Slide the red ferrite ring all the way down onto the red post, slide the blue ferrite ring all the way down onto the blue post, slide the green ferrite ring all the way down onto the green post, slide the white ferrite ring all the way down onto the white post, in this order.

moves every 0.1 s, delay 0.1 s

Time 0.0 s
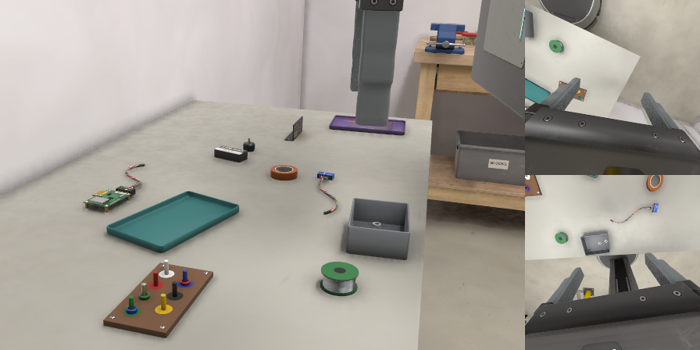C519 R547524477500600500512500599110e540440538 L522524357500600500489500401110e577440331

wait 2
L500501498
L500502496501500501500
L501503493503499502500
L502504490504499503500
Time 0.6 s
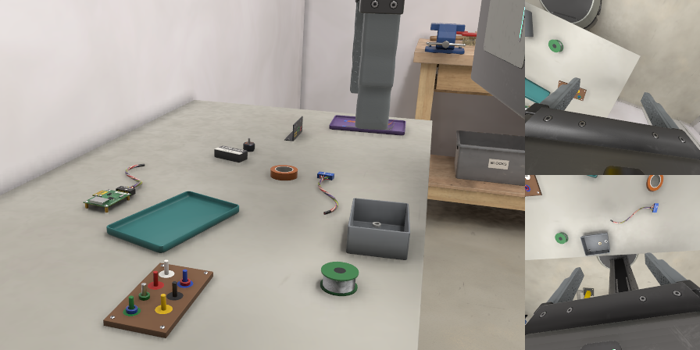C519 R546524477500600500512500599110e540440538 L522524356499600502489502401110e579442329

L502506487505500504500e515514486
L501510485506500504500e517517484
L501513485507500505500
L500516486507500505500
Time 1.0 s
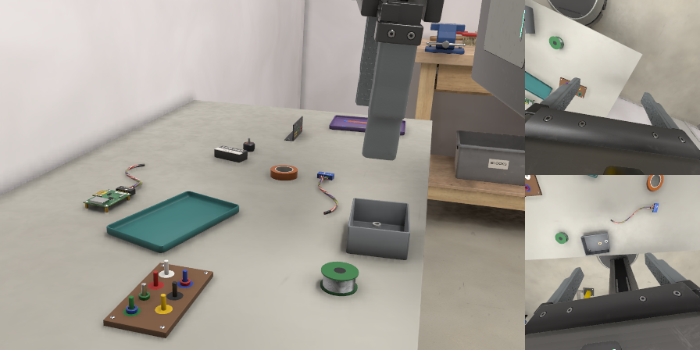C519 R546524477500600500512500599110e540440538 L522528350493599510489509401110e585449322

L499520487508502505500
L498525490509503506500
L496528495509504506500
L493532500509506506500
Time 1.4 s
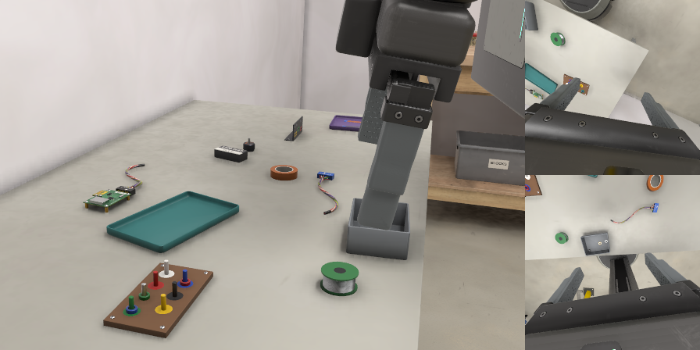C519 R546524477500600500512500599110e540440538 L522537346486596522484520403110e591465314

L490535507510508507500e501549486
L486537514510510507500e495555487
L482537522509512507500e487557490
L478536530508514507500e477552496
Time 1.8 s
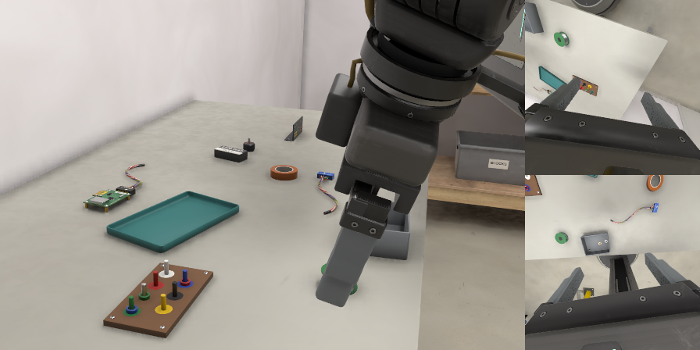C519 R547523477500600500512500599110e540440538 L517550350482592536472530409110e590480309

L475535539507517508500e470551501
L473532546506519508500e464548506
L473529553505521508500e456540511
L472525558503523507500e448532518
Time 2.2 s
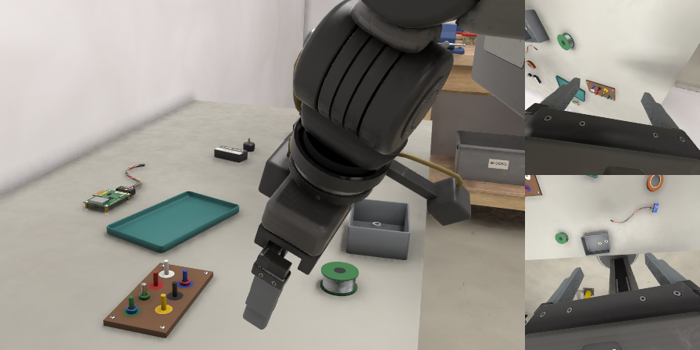C519 R546524477500600500512500599110e540440538 L506565368484585550445535424110e574505311

L475523563501525506500e441525524
L479519564499526505500e440517529
L482516562497526505500e440507533
L485513559495527505500e440500538
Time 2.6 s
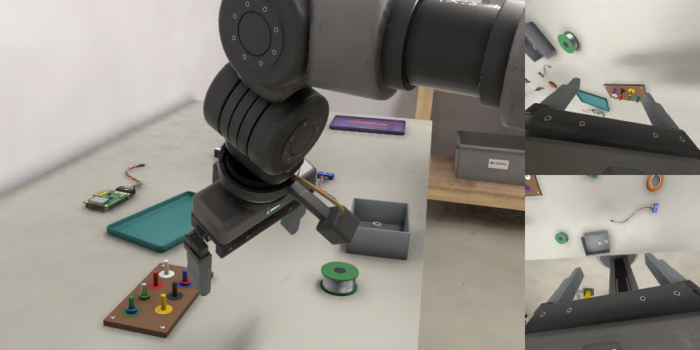C519 R546524477500600500512500599110e540440538 L498573393497584554419529449110e551512322

L487509553493527505500e442490541
L488506544491526505500e446480543
L488503535489525506500e453474543
L487500527487523507500e460472543
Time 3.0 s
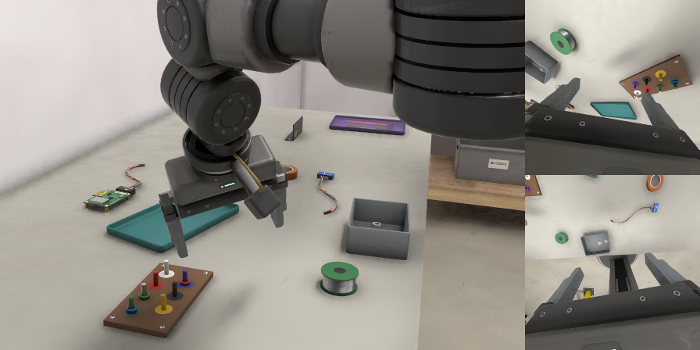C519 R546524477500600500512500599110e540440538 L493576410508589545405521475110e534508335

L486497519486521507500e466468543
L485494511485519507500e471465539
L484491506486517507500e478464537
L484490501486515507500e483467534
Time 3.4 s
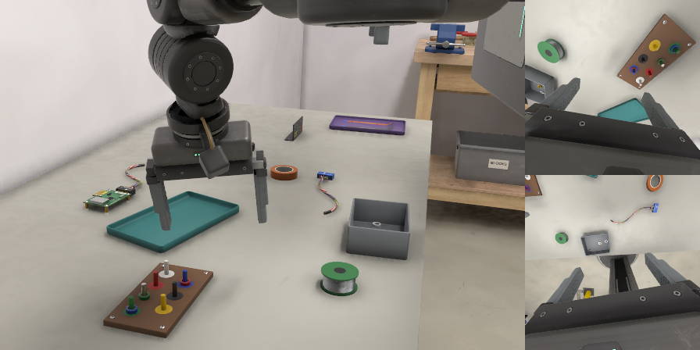C519 R546524477500600500512500599110e540440538 L487574417508597522400508504110e518493355

L485489498487512506500e487469532
L485489497488510506500e491473526
L487490496490508505500e494477522
L490491496492506504500e496483517
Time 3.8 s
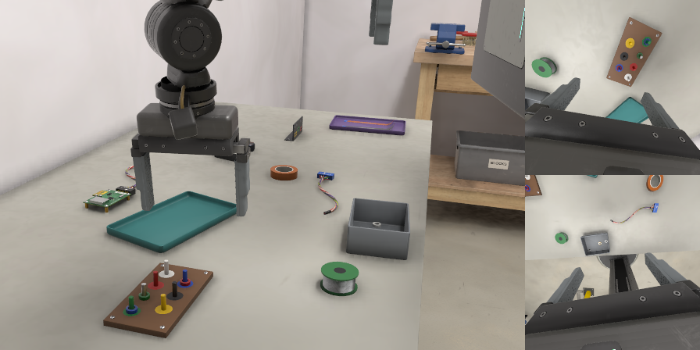C519 R546524477500600500512500599110e540440538 L481571417503600507401502516110e514484364

L492492497494504503500e498487511
L496496498e499492507
L498498499499501500500e500497502
hold
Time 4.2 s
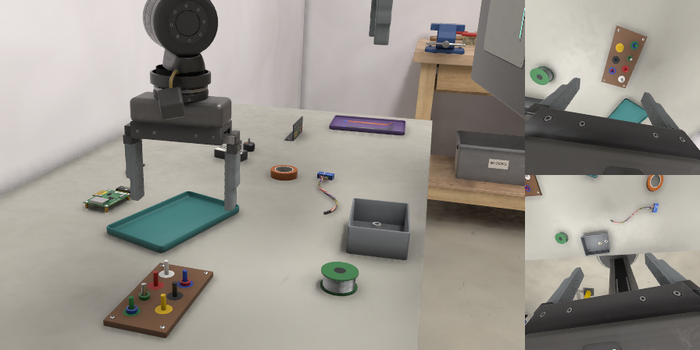C519 R547524477500600500512500599110e540440538 L478568415500600500402500521110e513478370

hold
hold
L501511500500500500460
L501524500499500501460
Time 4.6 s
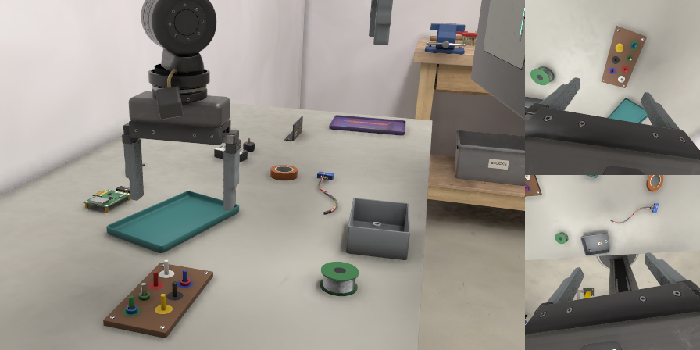C519 R547524477500600500512500599110e540440538 L478569415500600500402500522110e513479370

L501539499499500500460
L501545500
L501541500500500500460
L501530500500500501460
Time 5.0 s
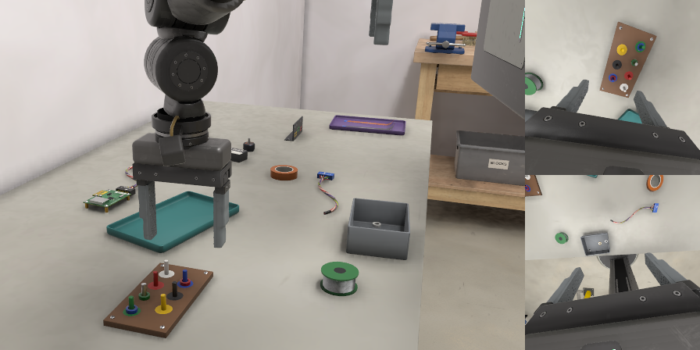C519 R546524477500600500512500599110e540440538 L479585415501600499402501522067e511490371

L500515500501500501460
L501506500500500501471
L500500500
L500500500500500500500
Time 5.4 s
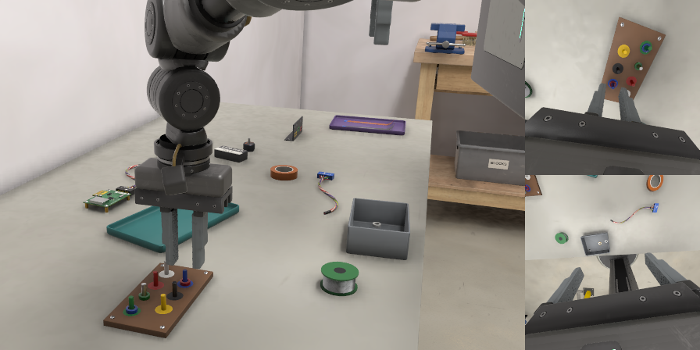C519 R546524477500600500512500599110e540440538 L479589415500600499402500522024e511492371

hold
hold
L500506500
L499513500e498504505
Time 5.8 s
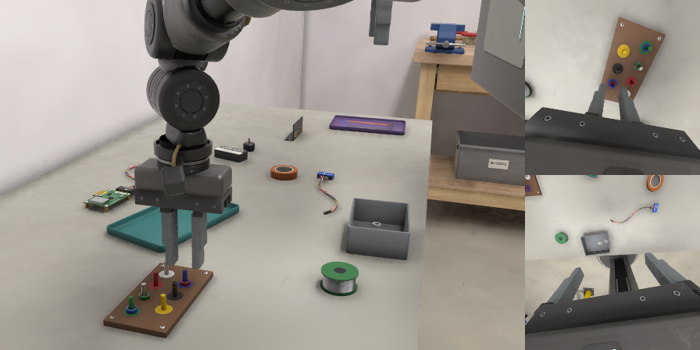C519 R546524477500600500512500599110e540440538 L479590415500600500402500522024e510493371

L499517501e498509505
L499514500e499509503
L500510500e499506500
L500504500e499502500
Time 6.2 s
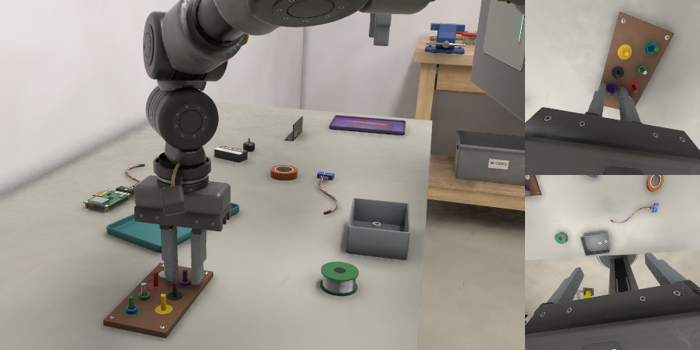C519 R546524477500600500512500599110e540441538 L478595415500600500402500522024e510496373

hold
L501502500
hold
hold
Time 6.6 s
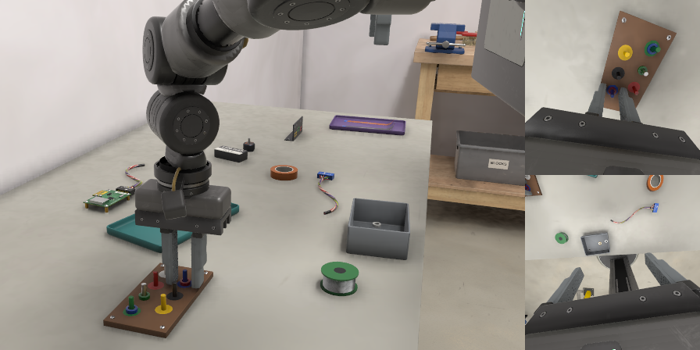C519 R546524477500600500512500599110e540440538 L479596415500600500402500522024e510496373

hold
L500499500500500500483
hold
hold
hold
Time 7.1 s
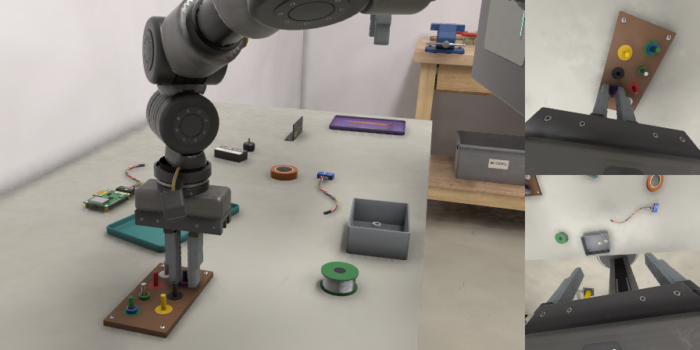C519 R546524477500600500512500599110e540440538 L479596415500600500402500522013e510496373

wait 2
L500494500
L500488500
L500481500
L499479500
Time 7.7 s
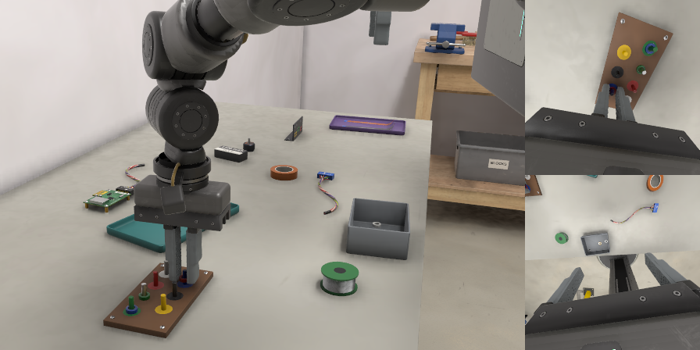C519 R546524477500600500512500599110e540440538 L478594415500600500402500522013e510495372

L488482499
L477489496
L476500496
L482509497
